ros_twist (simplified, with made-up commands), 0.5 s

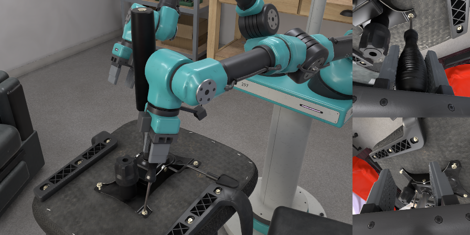R 713 -260 973, 48 -1 -88, -86 21 -47, 49. L 880 53 961, 24 -4 -97, 47 88 8, 34. Camera 1319 519 1450, -63 -57 -53, -67 74 0

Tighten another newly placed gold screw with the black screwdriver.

right_twist: {linear: {x: 0.000, y: 0.000, z: 0.000}, angular: {x: 0.00, y: 0.00, z: 0.00}}
right_gripper: {position: 0.049}
left_twist: {linear: {x: 0.000, y: 0.000, z: -0.001}, angular: {x: 0.17, y: -0.04, z: -0.72}}
left_gripper: {position: 0.000}
